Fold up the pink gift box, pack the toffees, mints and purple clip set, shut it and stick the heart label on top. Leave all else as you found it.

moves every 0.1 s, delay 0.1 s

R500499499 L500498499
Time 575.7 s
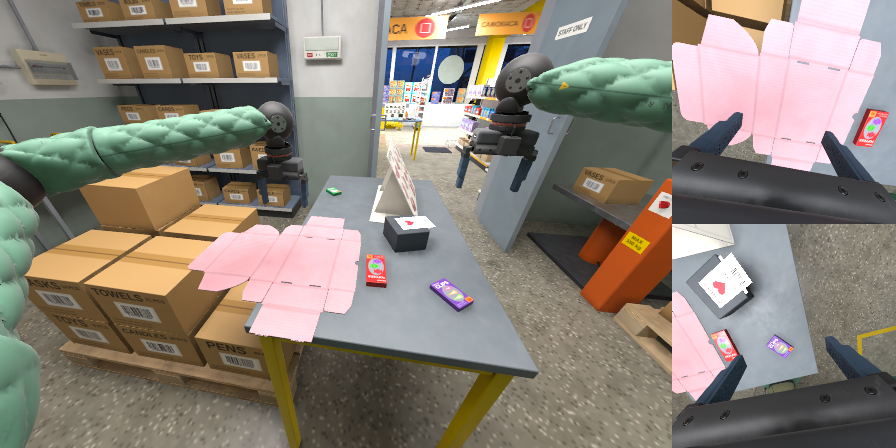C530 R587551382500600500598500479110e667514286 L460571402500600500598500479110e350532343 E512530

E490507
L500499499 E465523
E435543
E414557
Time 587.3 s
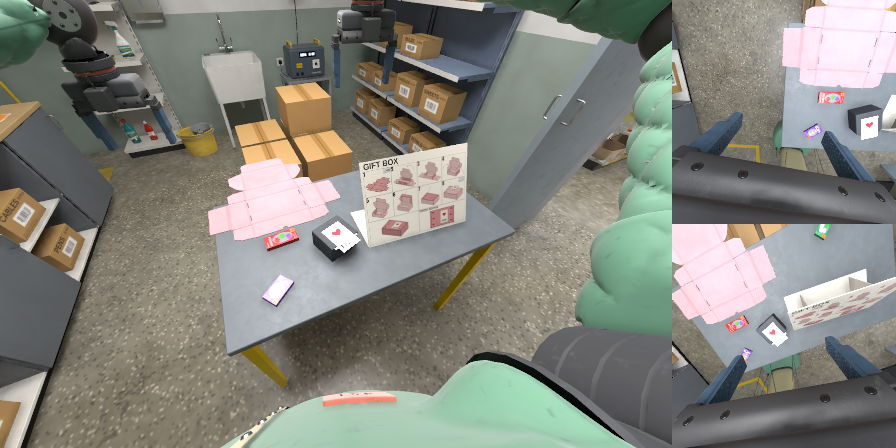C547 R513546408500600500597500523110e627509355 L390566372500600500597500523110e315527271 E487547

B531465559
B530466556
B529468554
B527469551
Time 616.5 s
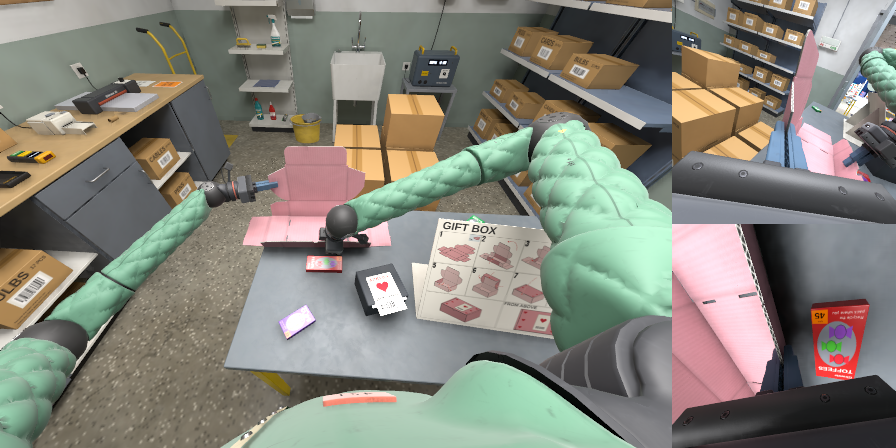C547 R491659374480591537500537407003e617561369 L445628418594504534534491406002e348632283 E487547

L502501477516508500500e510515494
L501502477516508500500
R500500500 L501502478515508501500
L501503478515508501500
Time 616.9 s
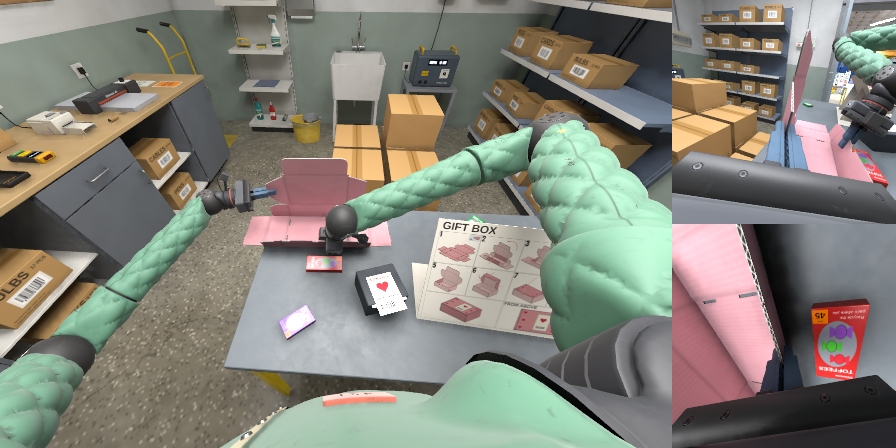C547 R491659374480591537500538407003e617561369 L445629409597497524524515404002e350639277 E487547

L501504479515508502500
L501506479515509503500
L502506480515509503500e506503504
L502507481515509503500e505501504
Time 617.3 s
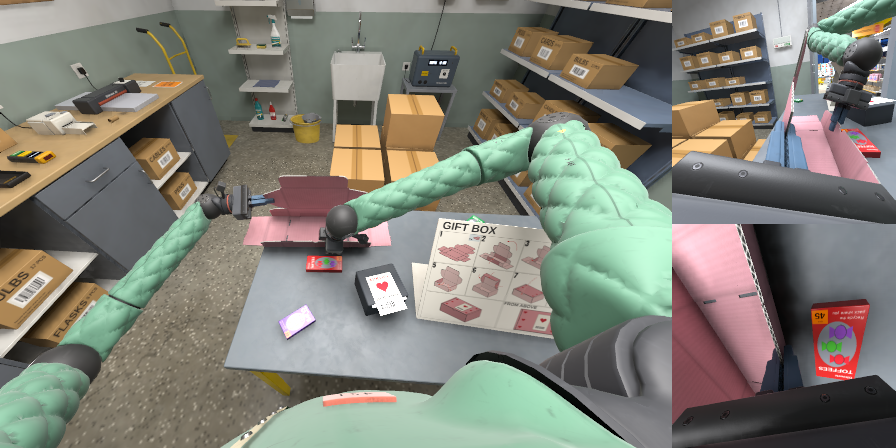C547 R491659374480591537500538407003e617561369 L444632401599496512513538408002e353643274 E487547

L502508482515509504500
L502507484513508504500
L502500497501505502500
L502492512488501500500
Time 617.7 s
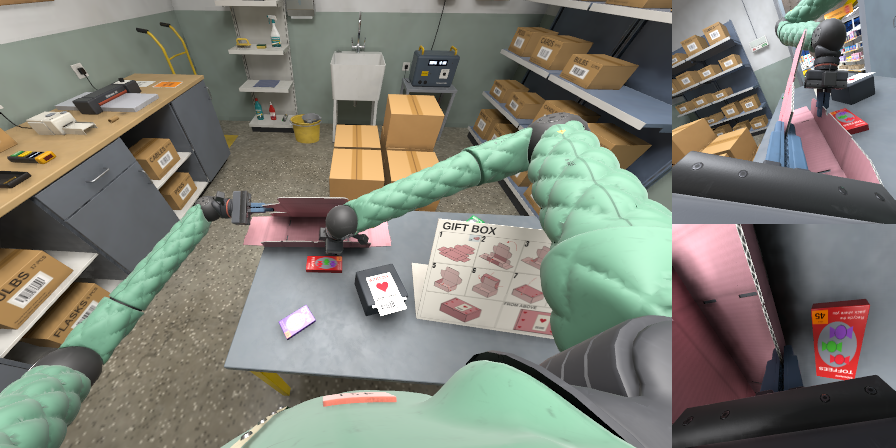C547 R491659374480591537500538407003e617562369 L444635395600499501502555417002e353644273 E487547

L502488519483499500500
L502489520482499499500e503487524
L502490521482498499500
L501491522482498500500
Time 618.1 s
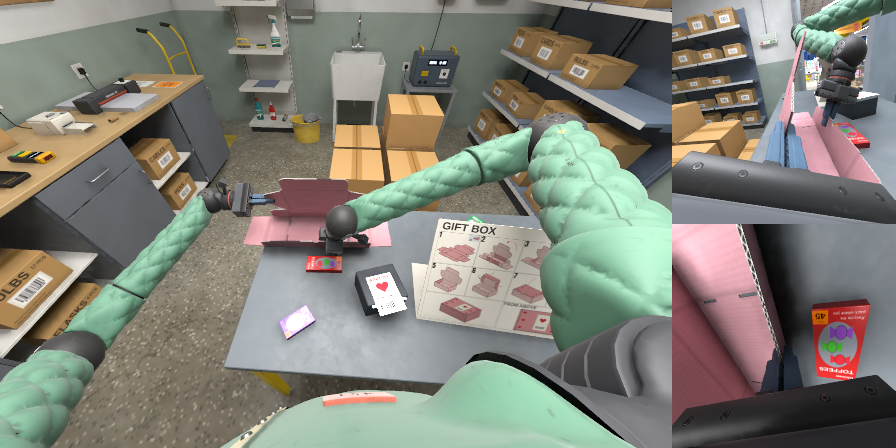C547 R491659374480591537499538407003e617562369 L445631403600499503503534406002e353640279 E487547

L501493522482498500500
R499500500499499500500 L501494523482497500500
R499500502493499500500 L501496522482497500500
R500499504486499500500 L501497522482497500500e505487522
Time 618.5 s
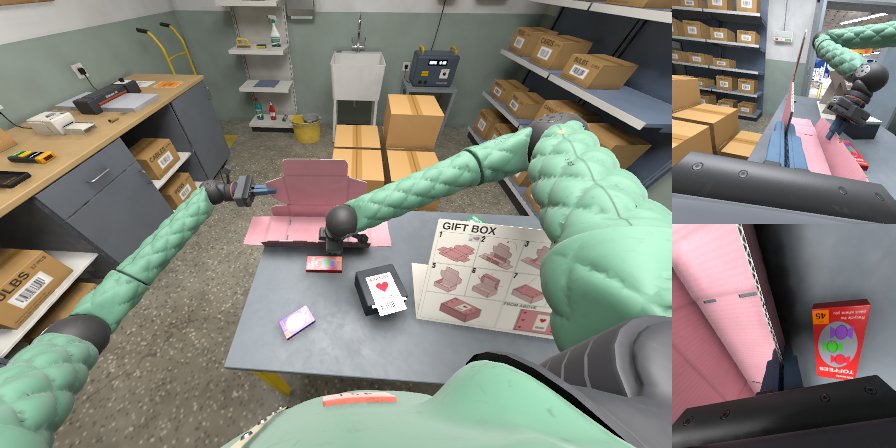C547 R490659375480591536499536407003e617562369 L445629413600500507507508401002e354636287 E487547

R500499505483500500500 L501499522482497500500e505486522
R500499505483500500500 L501501522482497501500
R500500505483500500500 L500502523482497501500
R500500505484500500500e495496503 L500502520484497501523
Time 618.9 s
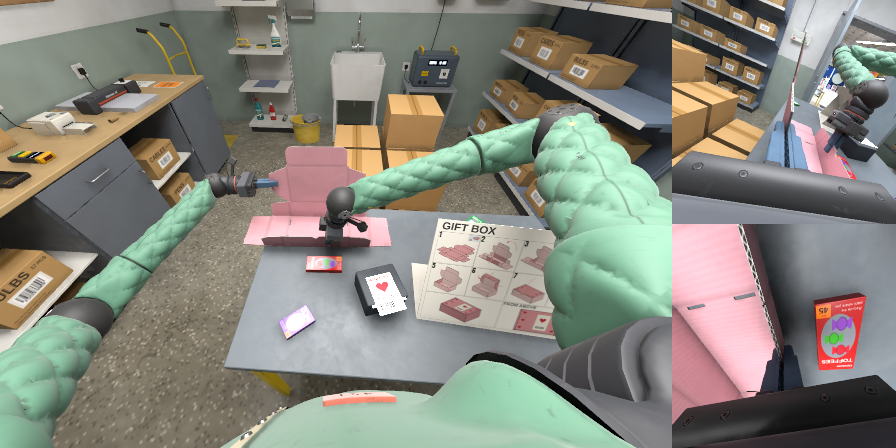C547 R490659377480597512499513401003e618557369 L445629423599502511511482402002e355630294 E487547

R499500503490500500500 L500501512490498501500
R499500500 L500499503496499500500
hold
L500498498500500500525
